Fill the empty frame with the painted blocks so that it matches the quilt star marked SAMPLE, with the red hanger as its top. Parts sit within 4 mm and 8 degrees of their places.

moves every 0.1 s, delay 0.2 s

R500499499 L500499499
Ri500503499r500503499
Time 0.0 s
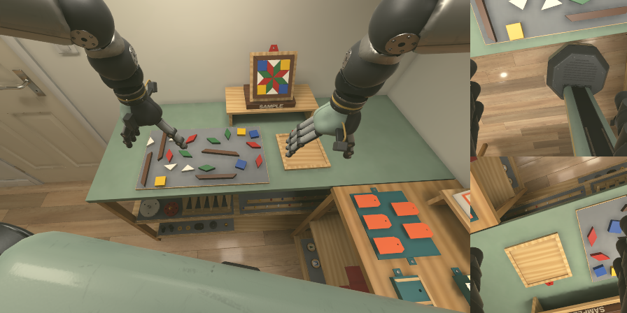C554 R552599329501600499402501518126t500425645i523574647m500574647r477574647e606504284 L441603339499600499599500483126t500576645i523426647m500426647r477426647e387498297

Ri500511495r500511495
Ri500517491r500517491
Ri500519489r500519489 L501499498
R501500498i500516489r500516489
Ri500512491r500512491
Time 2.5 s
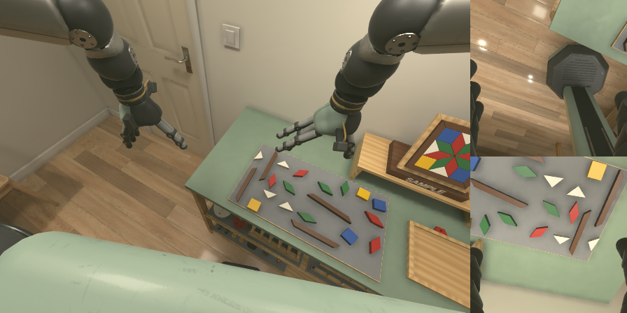C555 R552599328501600499402501518126t500424645i523603629m500574647r477603629e608504279 L442603338500600499599500483126t500576645i523426647m500426647r477426647e390498297

hold
hold
hold
hold
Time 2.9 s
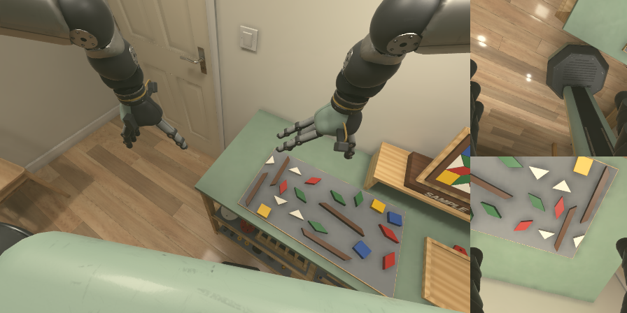C555 R552599328501600499402501518126t500424645i523603629m500574647r477603629e607504283 L442603338500600499599500483126t500576645i523426647m500426647r477426647e388498297

hold
hold
hold
hold
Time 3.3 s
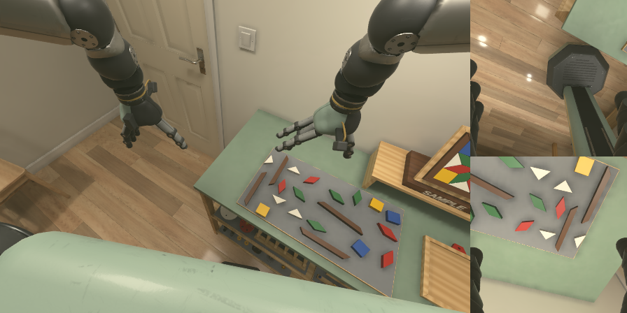C554 R552599329501600499402501518126t500424645i523603629m500574647r477603629e606504284 L441603339499600499599500483126t500576645i523426647m500426647r477426647e387499298

hold
R501501499500501500500t500501500m500499500
R499504502t500505500m500495500
R498508506500503500500t500508500m500492500
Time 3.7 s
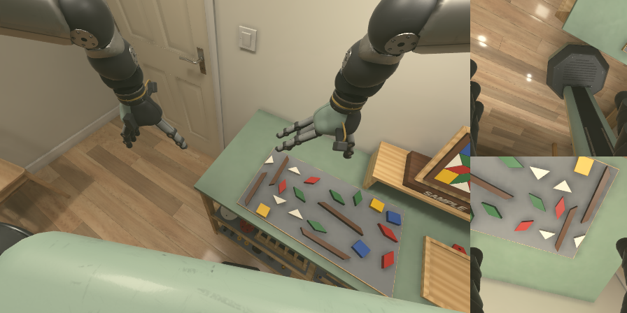C555 R552599329501600499402501518126t500424645i523603629m500574647r477603629e606504284 L441603339499600499599500483126t500576645i523426647m500426647r477426647e387498297

R497511509500505500500t500510500m500490500
R496514511500505500500t500510500m500490500
R495516513501505500500t500509500m500490500
R495518513501505500500t500507499m500490499
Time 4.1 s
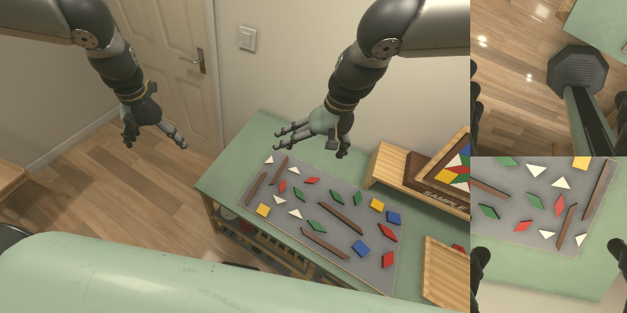C554 R551602332501600499403501522115t500432645i523603629m500565647r477603629e604506287 L441603339499600499599500483126t500576645i523426647m500426647r477426647e388498297

R495518513500505501500t500506499m500489499
R496517514500505501500t500506500m500489500
R496518514501505500500t500507500m500489497
R495518514501505500500t500508500m500489492
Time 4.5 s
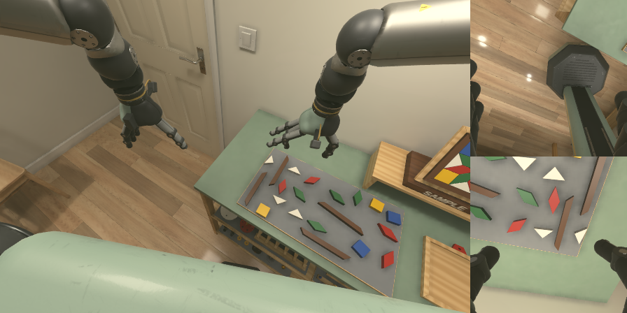C555 R548611339500600499405500530090t500442645i523603629m500551646r477603629e601511293 L441603339499600499599500483126t500576645i523426647m500426647r477426647e388498297

R495517514501506500500t500509500m500489488e487511513
R495517514500506500500t500509498m500490488e486510513
R495518513500505500500t500509495m500490492
R495518514501505501500t500509492m500491496
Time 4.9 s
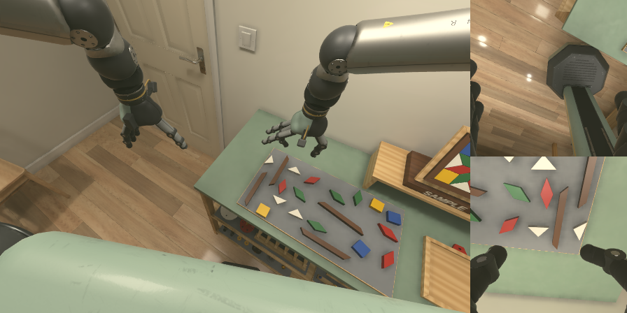C555 R546619345501600499408501538067t500450645i523603629m500535637r477603629e596515298 L441602339499600499599500483126t500576645i523426647m500426647r477426647e387498297

R496518514501505501500t500509489m500497499
R496517514501505500500t500509487m500497499
R495517514500505500500t500510491m500497499
R495518514500505500500t500508495
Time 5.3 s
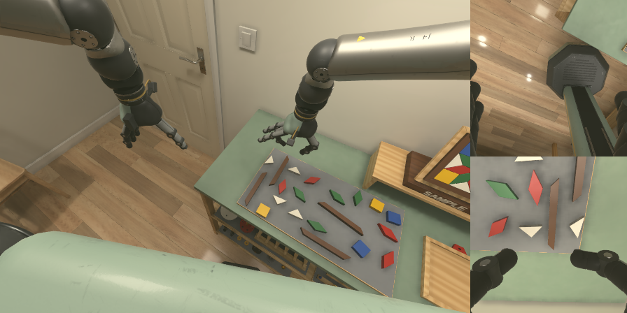C555 R544627352500600499411500545046t500463636i523603629m500527631r477603629e592521303 L441603339499600499599500483126t500576645i523426647m500426647r477426647e387498297

R495518513501505500500t500505500m500499500
R496517513501505500500t500499503i500498502m500492497r500498502
R496517513501506500500t500503500i500500501m500499500r500500501
R496518514500506500500t500503500m500501501
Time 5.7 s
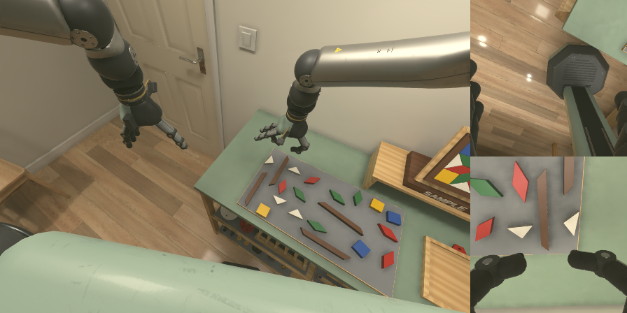C555 R542635358500600500414500552035t500472629i523603629m500524630r477603629e586528308 L441603339500600499599500483126t500576645i523426647m500426647r477426647e388498297

R496517514500505500500t500503499
R495517514501505501500
R495517513501505501500i500501499m500501500r500501499
R497515512501505500500e483514506
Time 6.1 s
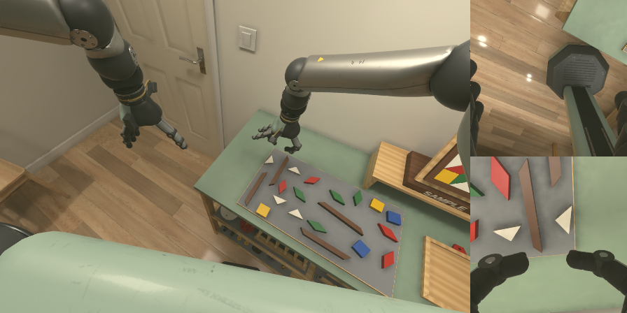C555 R539643365500600499419501559032t500473629i523601630m500523631r477601630e580535311 L441603339499600499599500483126t500576645i523426647m500426647r477426647e387498297

R497512510501505500500e483511505
R498508506i500502498r500502498
R499504503500502500500
hold
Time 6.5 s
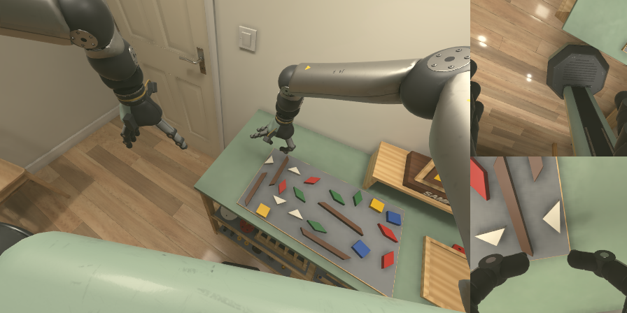C555 R538650371500600500424500565033t500474629i523601631m500524631r477601631e573541314 L441603339499600499599500483126t500576645i523426647m500426647r477426647e388499297

R501500499
hold
hold
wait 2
R501499497
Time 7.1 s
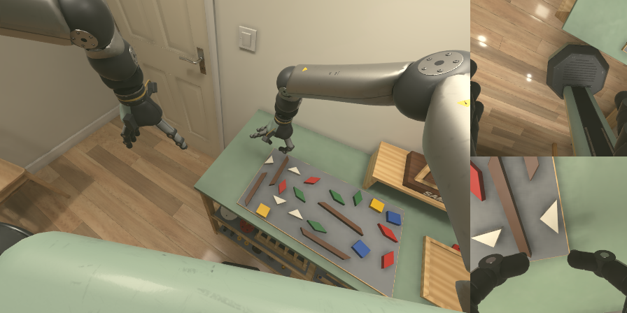C555 R537650371500600500425500566033t500474629i523601631m500524631r477601631e572543314 L441603339500600499599500483126t500576645i523426647m500426647r477426647e388499297

R501498497
hold
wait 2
R500517499
R500534499
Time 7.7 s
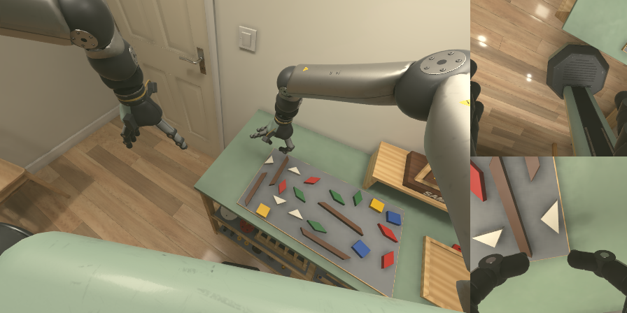C555 R537650371500600500425500566033t500474629i523601631m500524631r477601631e572542314 L441603339500600499599500483126t500576645i523426647m500426647r477426647e388499297

R499541498501501500500
R500537500e491533501
R500523498e494525501
R501507498
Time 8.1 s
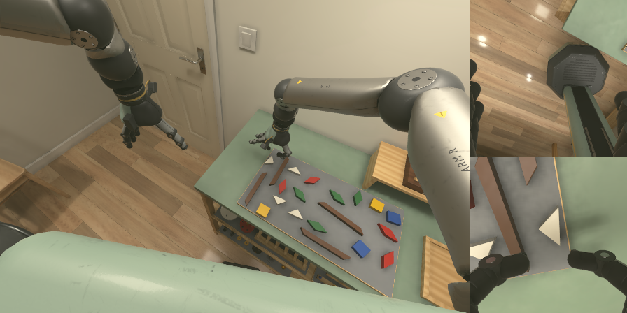C555 R537662371500600500425500566033t500474629i523601631m500524631r477601631e570551315 L441603339500600499599500483126t500576645i523426647m500426647r477426647e388498297

hold
hold
R500506498
R500514499499500500500
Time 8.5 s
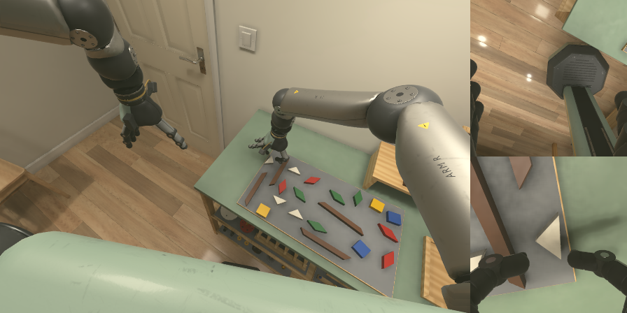C555 R537668371500600501425500566033t500474629i523601631m500524631r477601631e569556315 L441603339500600499599500483126t500576645i523426647m500426647r477426647e388498297

R500517499
R501514499
R501510498
R501507498
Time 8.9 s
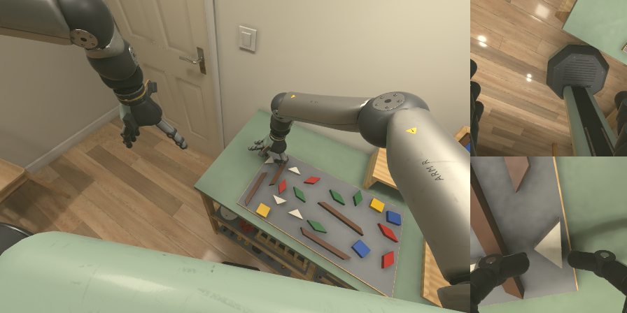C555 R537673371500600500425500566033t500474629i523601631m500524631r477601631e566560315 L441603339500600499599500483126t500576645i523426647m500426647r477426647e388498297

hold
hold
hold
Rt500504500i500502498m500496500r500502498
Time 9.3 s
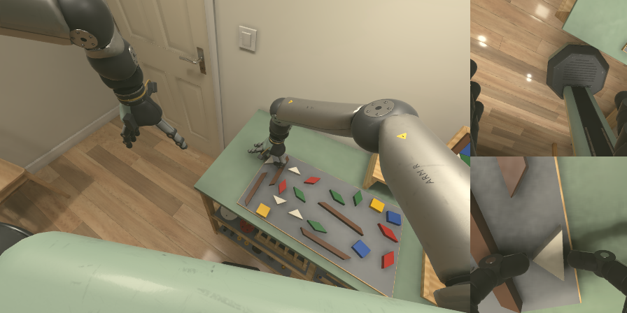C555 R537676371500600500425500566033t500474629i523601631m500524631r477601631e565563314 L441603339500600499599500483126t500576645i523426647m500426647r477426647e388498297

Rt500505500m500495500
Rm500495500
Rt500504500m500495500
Rm500495500
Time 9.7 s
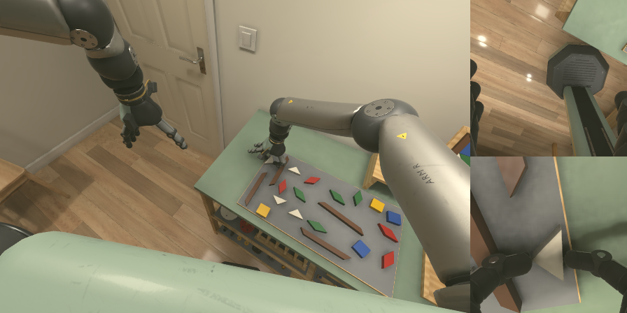C555 R537676371500600500425500566026t500477629i523600631m500521631r477600631e565563314 L441603339500600499599500483126t500576645i523426647m500426647r477426647e388498297

Rt500500499m500498500
Ri500502498m500497498r500502498
Rt500502498i500498501m500495497r500498501
R501497498i500495504r500495504
R501493498t500504498i500495504m500495498r500495504
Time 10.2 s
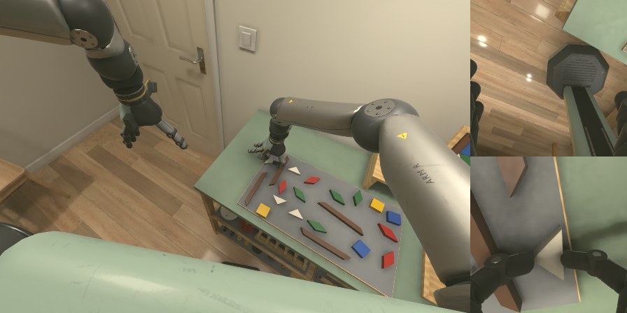C555 R537676371500600500425500566022t500478629i523600631m500518631r477600631e565563314 L441603339500600499599500483126t500576645i523426647m500426647r477426647e388498297

R501488499i500497502r500497502
R501486498i500499501r500499501
R503485496500501501500m500494498
R506486493500502501500
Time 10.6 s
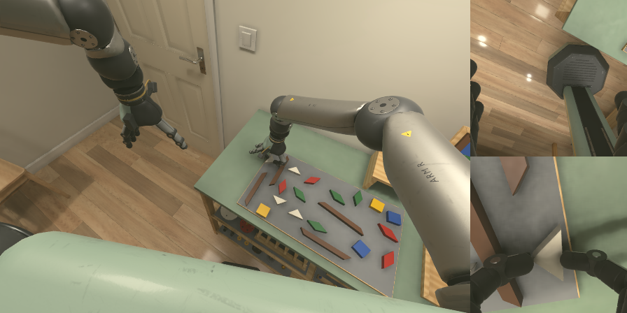C555 R537674371500600500425500566022t500478629i523592638m500518630r477592638e566561314 L441603339500600499599500483126t500576645i523426647m500426647r477426647e388498297

R514489486500505500500
R521493478500509500500e530490495
R530496471500511500500
R537499465500512500500i500499500r500499500
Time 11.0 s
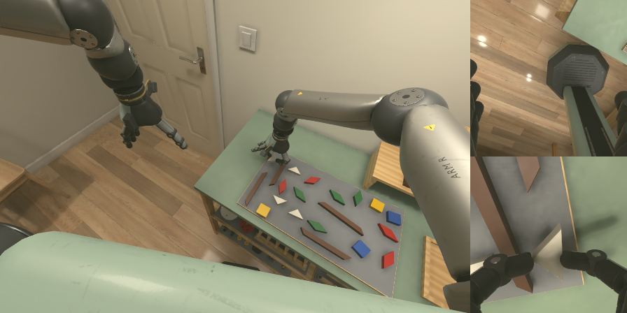C555 R539669368500600500428500569022t500478629i523592638m500518631r477592638e574557314 L441603339500600499599500483126t500576645i523426647m500426647r477426647e388498297

R542499462500512500500
R543500462500512500500e547496477
R544501463499512500500e543497475
R544501464499512500500e541497472
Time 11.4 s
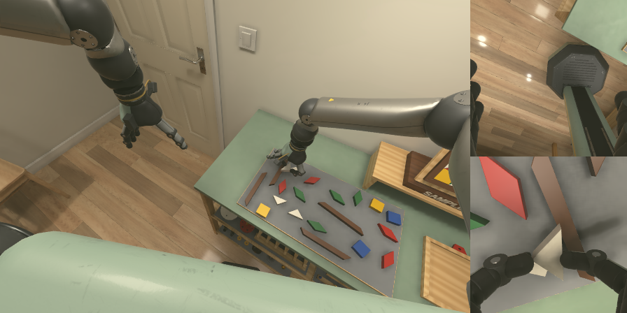C555 R554668355500600500441500580022t500478629i523589640m500518631r477589640e594554307 L441603339500600499599500483126t500576645i523426647m500426647r477426647e387499297

R544500465500512500500e540498469
R545501465500513500500e538500467
R545500467500512500500
R546501467499512500500e534507460
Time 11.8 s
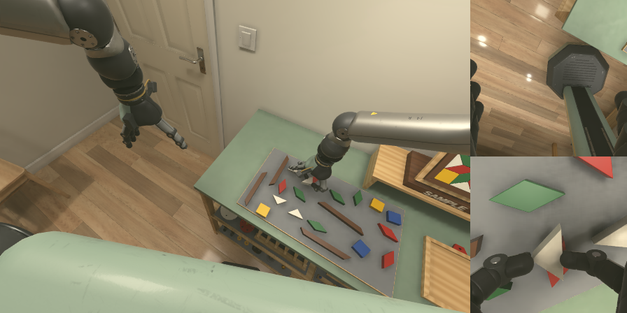C555 R573668339500600500456500590022t500478629i523586642m500518631r477586642e613552294 L441602339500600499599500483126t500576645i523426647m500426647r477426647e387498297

R547500468499512500500e532506457
R547501469500512500500e527503458
R546500470500512500500e523498459
R547500470500512500500e519497461
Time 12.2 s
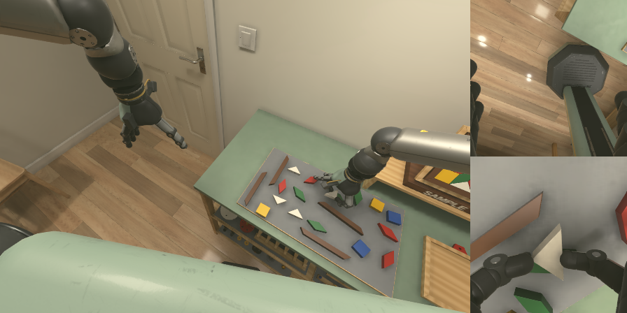C554 R592668325500600500474500596022t500478629i523586642m500518631r477586642e628553277 L441602339500600499599500483126t500576645i523426647m500426647r477426647e387498297

R547501470500512500500e517502458
R548500470500512500500e515505455
R548501470499512499500
R548501470499512499500
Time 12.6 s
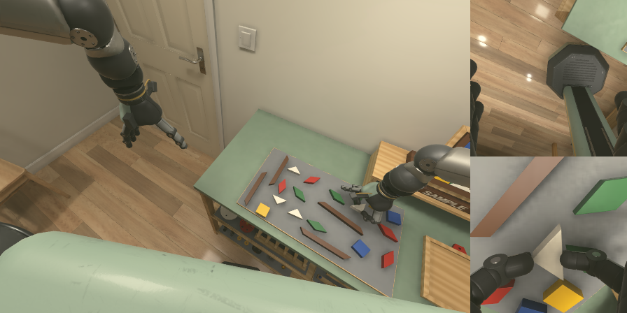C554 R613669313499600500492500600022t500478629i523586642m500518631r477586642e637553258 L441602339499600499599500483126t500576645i523426647m500426647r477426647e387498297

R548500470500512500500
R547500471500512500500
R548500470500512499500
R547500470500512499500
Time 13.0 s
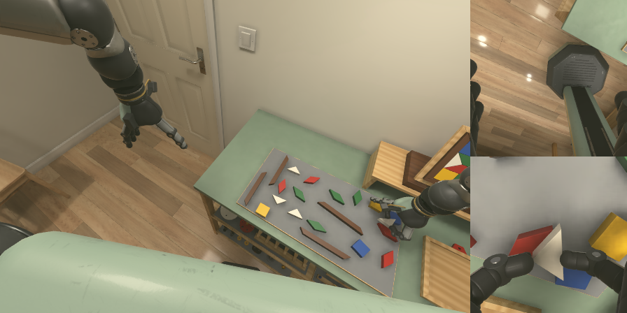C554 R633670300499600500510500600022t500478629i523586642m500518631r477586642e641554241 L441602339499600499599500483126t500576645i523426647m500426647r477426647e387498298

R547500470500513499500
R546500470500512500500
R546500470500512500500
R547500469500512499500
